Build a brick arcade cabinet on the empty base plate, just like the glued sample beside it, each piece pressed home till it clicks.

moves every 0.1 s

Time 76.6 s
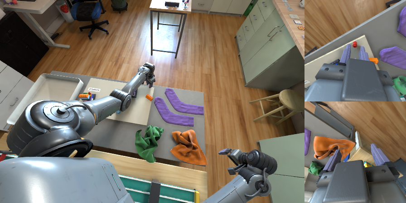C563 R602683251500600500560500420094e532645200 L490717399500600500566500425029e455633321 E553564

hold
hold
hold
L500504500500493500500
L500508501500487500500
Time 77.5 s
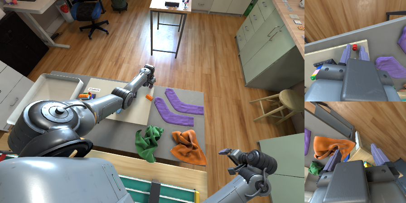C563 R602683251500600500560500420094e532645200 L490721400500600500582500443029e458631323 E553564

L500506501
L500503501
L500502500
hold
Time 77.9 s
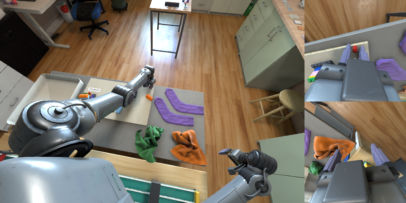C563 R602683251500600500560500420094e532645200 L490723400500600500583500444029e458629324 E553564

hold
L500500500500500500471
hold
hold
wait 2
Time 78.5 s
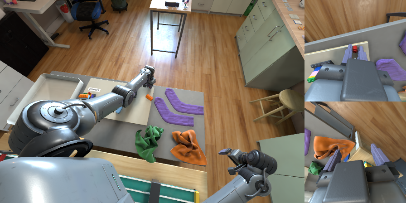C563 R602683251500600500560500420094e532645200 L490723400500600500583500444020e459629324 E553564

hold
hold
hold
L499498500500499500500
L495489499500496500500
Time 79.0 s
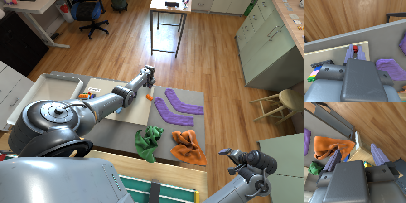C563 R602683251500600500560500420094e532645200 L490722400500600500584500445014e458630324 E553564

L488479497500492500500
L476474493500487500500
L465474491500483500500
L458478489500482500500
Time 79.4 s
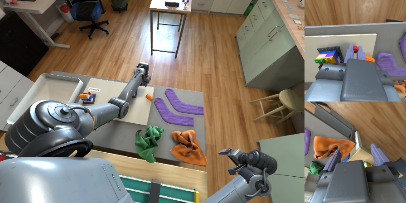C563 R602683251500600500560500420094e532645200 L480712397500600501592500461014e451640313 E553564

L457482489499482500500
L458488489499482501500
L461492490500484501500
L471498492500490500500
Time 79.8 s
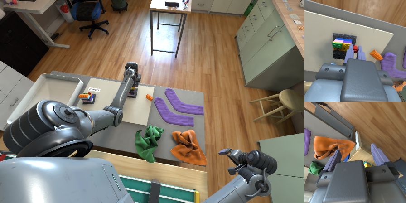C563 R602683251500600500560500420094e532645200 L460706392500600500599500488014e444646304 E553564

L481503495500495500500
L491504498
L496504500
L499504500
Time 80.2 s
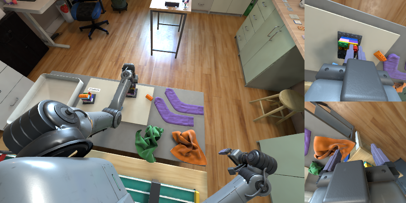C563 R602683251500600500560500420094e532645200 L457708391500600500600500491014e442647302 E553564

L500503500
hold
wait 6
L500501500
L500502500
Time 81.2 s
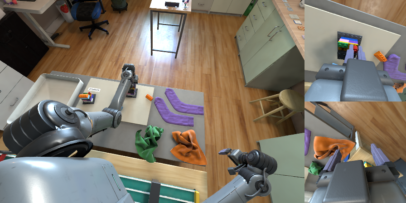C563 R602683251500600500560500420094e532645200 L457709391500600500600500491014e442647302 E553564

L500502500
L500502500
L500505499
L500508497
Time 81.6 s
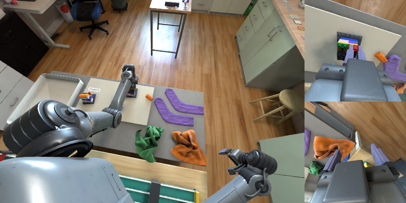C563 R602683251500600500560500420094e532645200 L457710391500600501600500491014e442647302 E553564

L499509497
L499510496
L499511496
L500510496
L500504498
